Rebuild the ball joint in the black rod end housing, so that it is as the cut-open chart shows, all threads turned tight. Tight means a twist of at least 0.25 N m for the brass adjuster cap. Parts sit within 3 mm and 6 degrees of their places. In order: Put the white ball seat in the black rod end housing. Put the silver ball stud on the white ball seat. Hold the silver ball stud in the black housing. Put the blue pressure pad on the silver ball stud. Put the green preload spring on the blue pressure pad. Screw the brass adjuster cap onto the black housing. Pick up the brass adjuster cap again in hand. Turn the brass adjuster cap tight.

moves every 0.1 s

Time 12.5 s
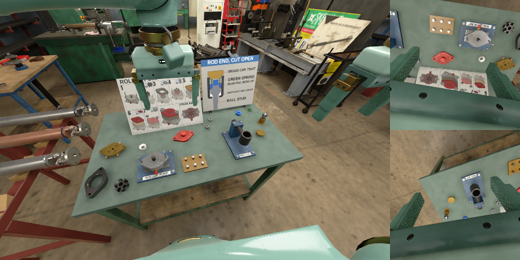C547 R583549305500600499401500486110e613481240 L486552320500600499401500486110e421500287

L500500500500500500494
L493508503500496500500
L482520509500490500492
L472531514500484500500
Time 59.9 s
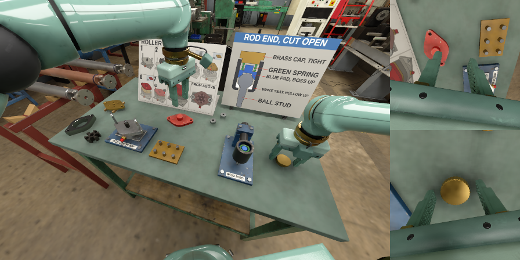C547 R578603307500600500593500464066e634532263 L490566344500600500442500419043e438512292

hold
hold
hold
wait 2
R499483499500495500500
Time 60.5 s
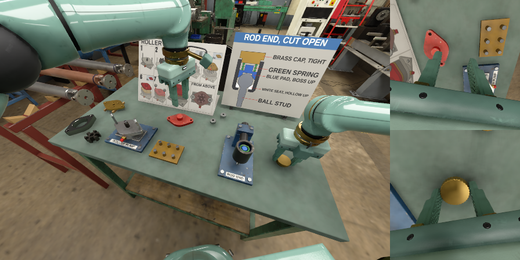C547 R578603307500600500593500464046e634532263 L490566344500600500442500419043e438512292

R498466499500489500500
R495453499500485500500
R492450498500482500500
R487452498500480500500
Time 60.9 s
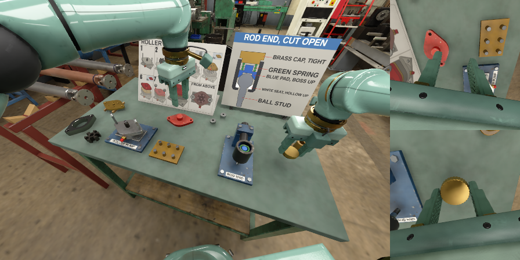C547 R576587306500600500599500483046e634528262 L490566344500600500442500419043e438512292

R483458498500479499500e492477511
R478465498500480499500
R474471497500480500500
R470478497500480500500
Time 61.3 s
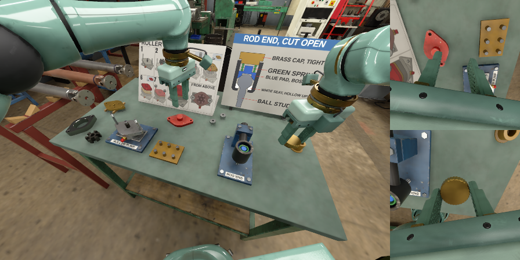C547 R568573306500600500599500512046e629518268 L489567344500600500442500419043e438513293

R466484497500480500500
R463490496500480500500
R462494496500480501500
R464496496500480501500e476487523
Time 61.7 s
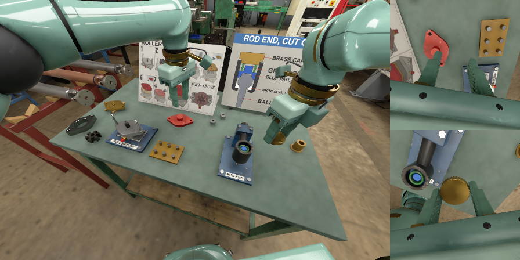C547 R553569305501600500592499540046e620508277 L489567344500600500442500419043e438513293

R467498497500481501500e477492522
R471499497500483501500
R474500497500486501500
R479506498500492500500
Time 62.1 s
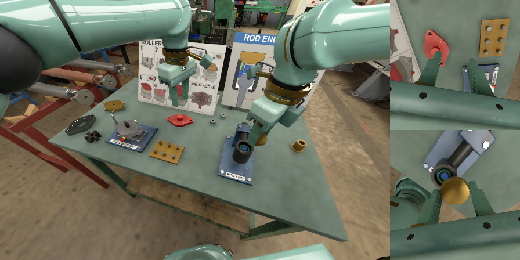C547 R541568304500600500579500561046e610504285 L489566344500600500442500419043e438512292

R484512498
R491510499
hold
hold
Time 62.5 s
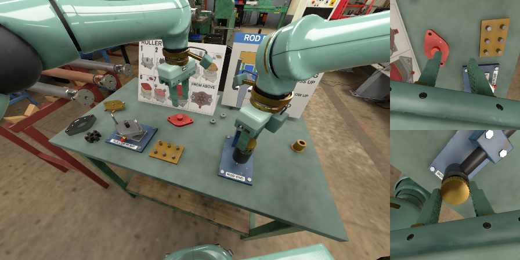C547 R537572303500600500578500563046e606504289 L490566344500600500442500419043e438512292

hold
R501501500
R501505500
R501507499
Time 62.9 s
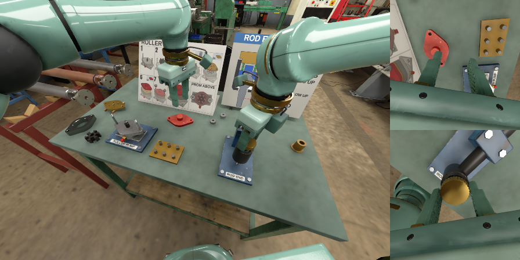C547 R537573304500600500578500563046e607505289 L490566344500600500442500419043e438512293

R500506499
hold
hold
R500500499500521500500e499496499
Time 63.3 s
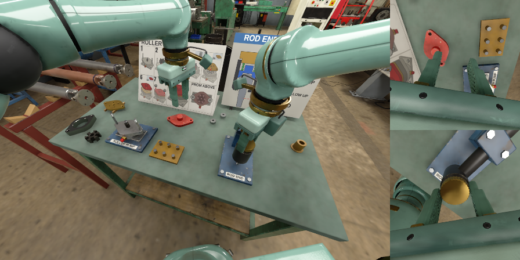C547 R537575304500600500578500563046e607506289 L490566344500600500442500419043e438512293

R500501499500542500500
R500501499500552500500
R500500499500553500500e494483493
R500500499500553501500
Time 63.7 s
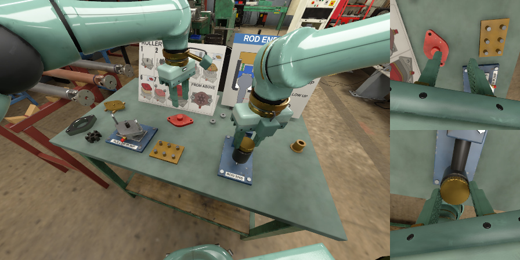C547 R537575304500600500600500501046e605500288 L490567344500600500442500419043e438513293

R500500499500553501500
R500500499500553501500e494487494
R500500499500553501500e500499499
R500500499500553501500e501503501
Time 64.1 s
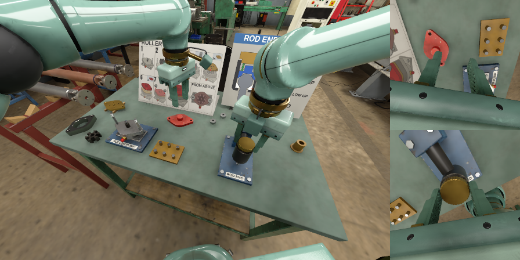C547 R537575304500600500573499432046e602495285 L490567344500600500442500419043e438513293

R500500499501553501500e501501500
R500500499501553501500e501501500
R500500499501553501500e502502500
R500500499501553501500e501501499
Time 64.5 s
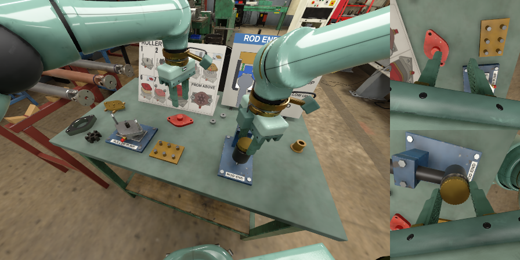C547 R537575304500600499506499400046e602495286 L489567344500600500442500419043e438513293

R500500499501553501500e501500499
R500500499501553501500e501501500
R500500499501553500500e501501501
R501500499500553500500e500500500
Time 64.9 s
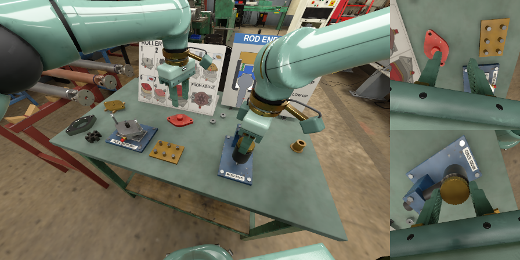C547 R537575304500600500435500424046e603495286 L489567344500600500442500419043e438513293

R501500499500553500500e499499499
R501500499500553500500e500500500
R501500499500553501500e499501500
R500500499500553501500e500500500
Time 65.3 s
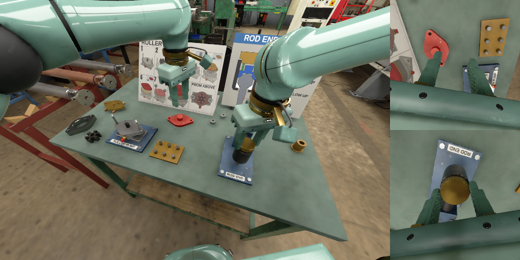C547 R537575304500600500401500490046e602495285 L490567344500600500442500419043e438513293

R500500499500553501500e500500500
R500500499500553501500e501501500
R500500499500551501500e499497498
R500500499501543501500
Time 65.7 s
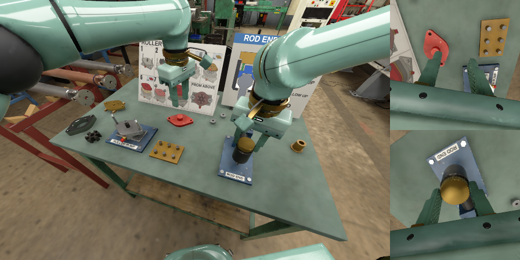C547 R537575304501600499420501560046e602494285 L489567344500600500442500419043e438513293

R501500499501532501500
R501500499501518501500
Re502501499
hold
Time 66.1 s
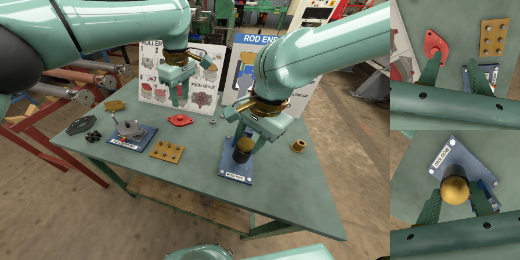C547 R537575304500600499442501582046e600491283 L490567344500600500442500419043e438513293

hold
R500500499501500501510
hold
hold
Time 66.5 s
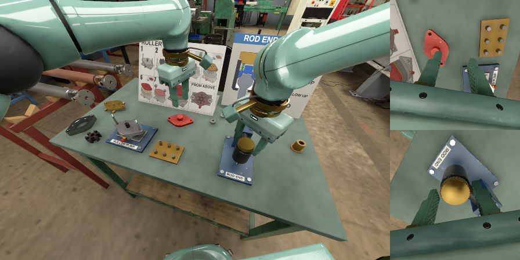C547 R537576304500600500443500582056e600491284 L489567344500600500442500419043e438513293

hold
R500500500500496500500
R500500500500478499500
R500499500500459499500e508516508
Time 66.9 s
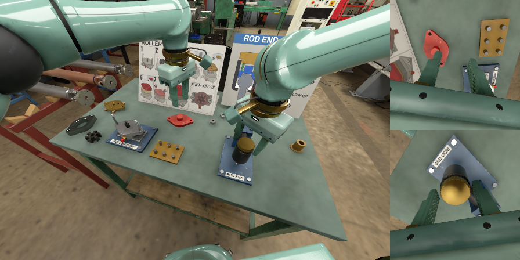C547 R537576304500600500433500574056e601492284 L489567344500600500442500419043e438513293

R500499499500448500500
R501500499500446500500
R500500499500447500500e508519508
R499499500500447499500
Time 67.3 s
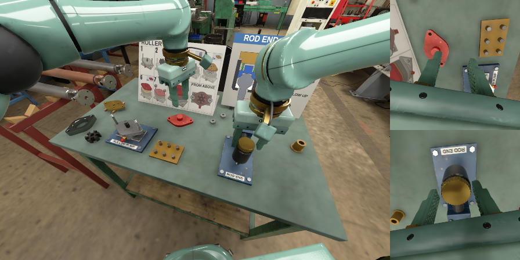C547 R537576304500600500400500508056e605500287 L489567344500600500442500419043e438513293

R500499500500447499500e506519508
R500500499500447499500
R500500499500447500500e505518506
R500499500500446500500
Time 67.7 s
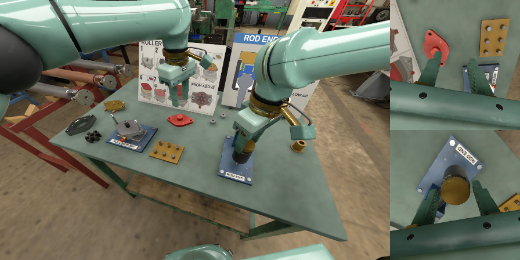C547 R537575304500600500422500437056e607507290 L489566344500600500442500419043e438512293

R500500499500446499500e504516506
R500500499500447499500
R500500499500447500500
R500499500500447500500e501501500
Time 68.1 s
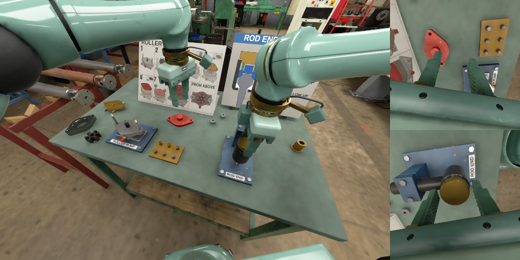C547 R537575304500600500488500401056e608513292 L489566344500600500442500419043e438512293

R500499500500447499500
R500499500501446499500e500499500
R500500499500446500500e500499499
R500500499500447500500
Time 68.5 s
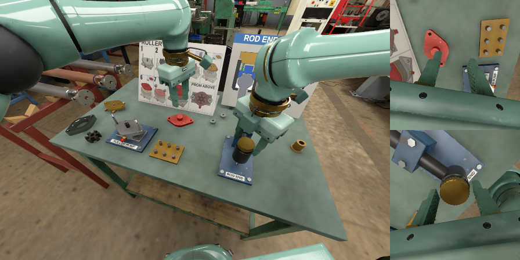C547 R537575304500600500561500421056e608513292 L490567344500600500442500419043e438513293

R500499499500447500500e499500500
R500499499500446500500e500498499
R500499500501446500500
R500500499501447500500e500499499
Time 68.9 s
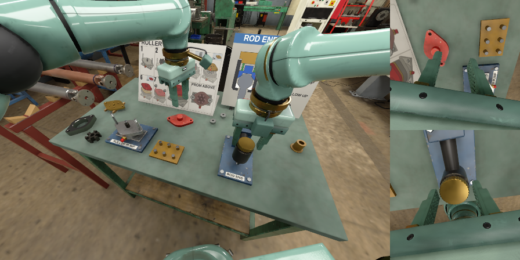C547 R537575304500600500599500486056e608513292 L489567344500600500442500419043e438513293

R500500500500447499500
R500499499500447499500e499498500
R500499499500446500500e500499499
R500499499500446500500
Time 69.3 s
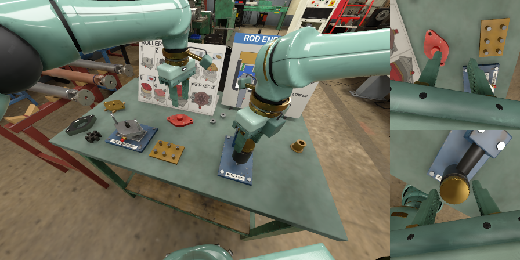C547 R537575304500600500581500558056e608512292 L490567344500600500442500419043e438513293

R500499499500447500500e500501500
R500499500500449500500
R500499500501457500500e501499499
R500500499500468500500
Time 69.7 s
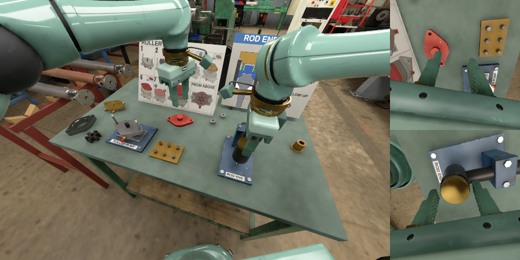C547 R537575304500600500524500597056e608513292 L489567344500600500442500419043e438513293

R500500499500482500500
hold
hold
R500499500500500500477
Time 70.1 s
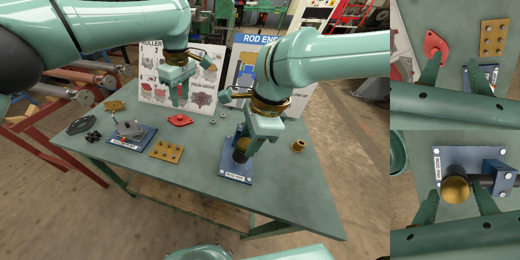C547 R537575304500600500508500600056e608514292 L489567344500600500442500419043e438513293

hold
hold
hold
R500499499500504500500
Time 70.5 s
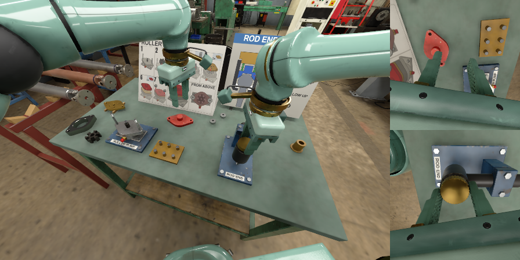C547 R537575304500600500508500600045e608514292 L489567344500600500442500419043e438513293

R500499499500523500500
R500499499500543500500
R500500499500553500500e496484495
R500500499500555500500
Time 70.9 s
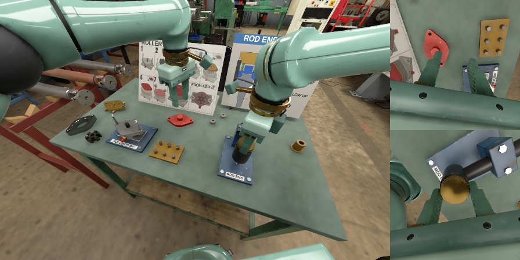C547 R537575304500600500563500578045e607509291 L489567344500600500442500419043e438513293

R500500499500555500500e496485495
R500500500500556501500
R500500500500556501500
R500500500500556501500e494482492
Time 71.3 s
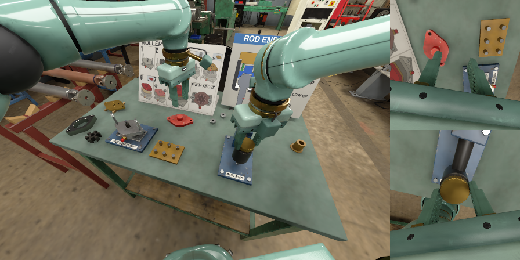C547 R537575304500600500600500509045e605501288 L489567344500600500442500419043e438513293

R500500500500555501500
R500500500500555501500e493483492
R501500500500556501500e496490495
R501500500500556501500e499497498
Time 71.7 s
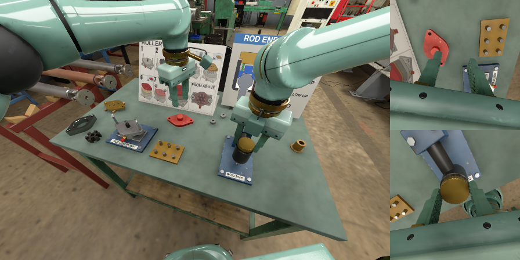C547 R537575304500600499576499435045e602495285 L490567344500600500442500419043e438513293

R501500500501555501500e500500499
R501500500501555500500e501501500
R501500500501556500500e501501500
R501500499501556500500e501501500
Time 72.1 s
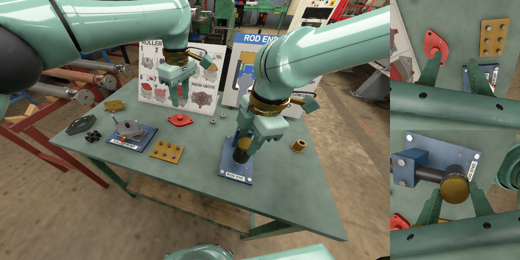C547 R537575304500600499506499400045e602495285 L490566344500600500442500419043e438512293

R501500499501555500500e501500500
R501500499501555500500e501498499
R501500499501556500500e501500500
R501500499501556500500e501501500
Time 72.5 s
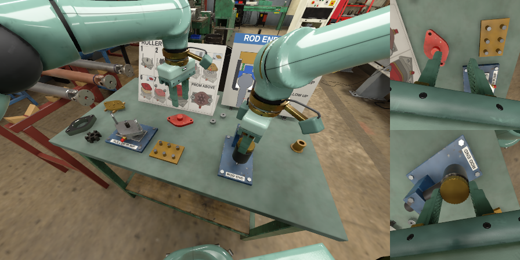C547 R537575304500600500432500426045e602495285 L490567344500600500442500419043e438513293

R501500498500555500500e501501500
R501500498500555500500e501500500
R501500498500555501500e500499499
R501500498500556501500e501498498
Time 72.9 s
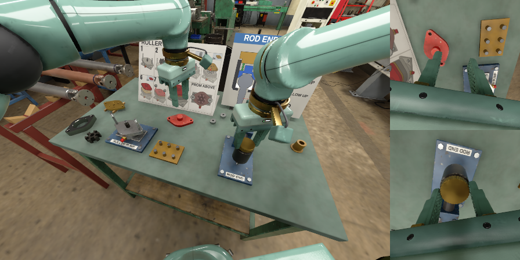C547 R537575304500600500400500496045e602494285 L490567344500600500442500419043e438513293

R501500498500556501500e501501500
R500500498500555501500e503504501
R500500498500555501500e500498498
R500500498500554502500
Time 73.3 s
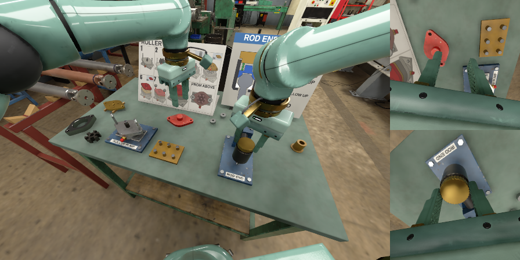C547 R537575304501600499428501569045e601493285 L490566344500600500442500419043e438512292

R500500498501545501500e494486492
R500500498501532501500
R500500498501517501500
hold
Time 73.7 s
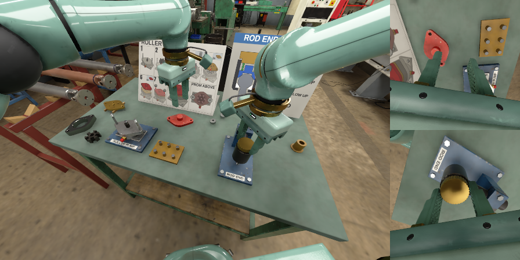C547 R537575304500600499460501592045e599489282 L490566344500600500442500419043e438512292

R500500499501501500500
hold
hold
R500500499501499500511
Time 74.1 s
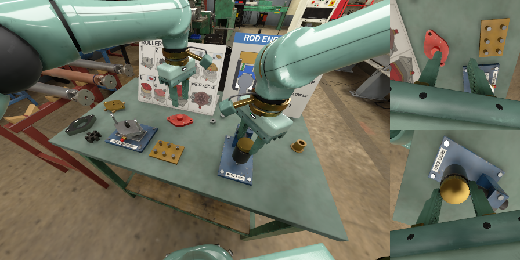C547 R537575304500600499461501592045e599489282 L490566344500600500442500419043e438512293

hold
hold
hold
R499499499500497500500
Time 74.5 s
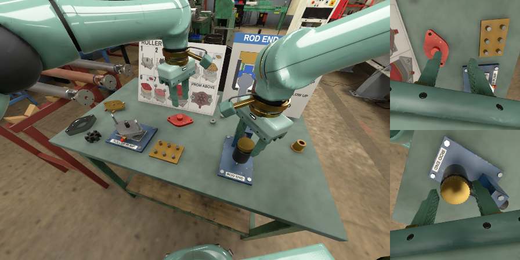C547 R537575304500600500460500592056e599489282 L490566344500600500442500419043e438512293

R499499499500478500500
R500500500500458500500e511517509
R501500500500447500500
R501500500500445500500e511522510
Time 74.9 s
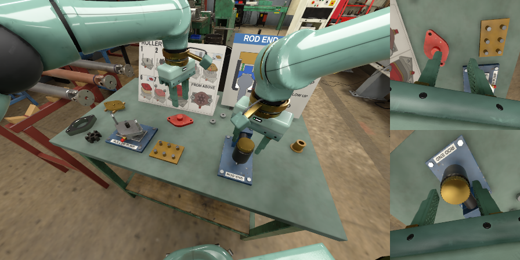C547 R537576304500600500416500554056e602494285 L489567344500600500442500419043e438513293

R500500499500445499500
R500500499500445499500e507520509
R499499499500445499500
R500499500500445500500e508520507
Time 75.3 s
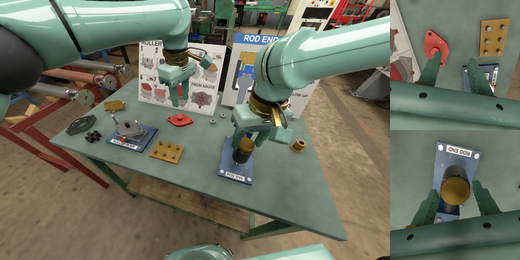C547 R537575304500600500403500477056e605502288 L489567344500600500442500419043e438513293

R500499500500445500500
R500500499500445500500e504519507
R500500499500445499500
R500500499500445499500e503518507
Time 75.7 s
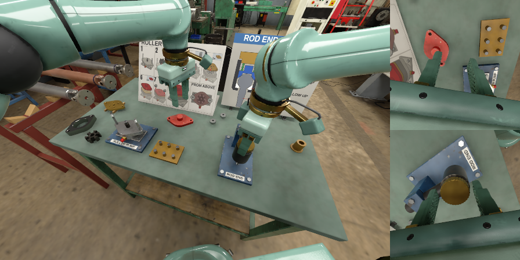C547 R537575304500600500448500415056e607509291 L489567344500600500442500419043e438513293

R500500500500445500500
R500500500500445500500e500506502
R500499499501445499500e498498500
R500499499501445499500e499496499
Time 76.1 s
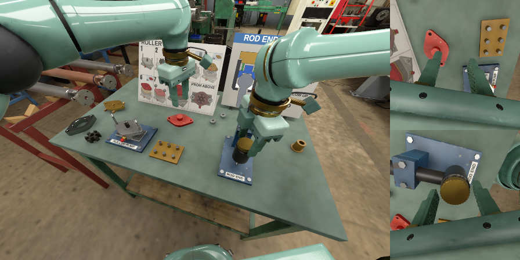C547 R537575304500600500524500403056e608513292 L489566344500600500442500419043e438512293

R500500499500445500500
R500500500500445500500e500501500
R500500499500445499500e499498500
R500499499500445499500e499496499
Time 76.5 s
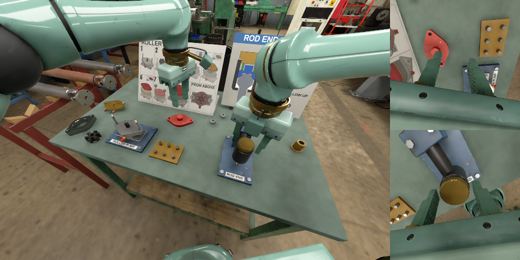C547 R537575304500600500586500449056e608513292 L489567344500600500442500419043e438513293

R500499499500445500500
R500499500500445500500e502502500
R500500500500445500500e500500500
R499499499501445499500e498497500
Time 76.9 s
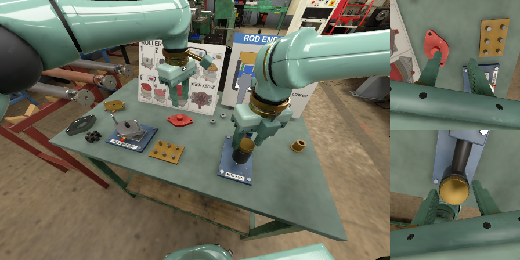C547 R537575304500600500597500525056e608513292 L489567344500600500442500419043e438513293

R500499499500445499500e500499500
R500499499500445500500e500499499
R500500500500445500500e501499499
R500500499500446500500
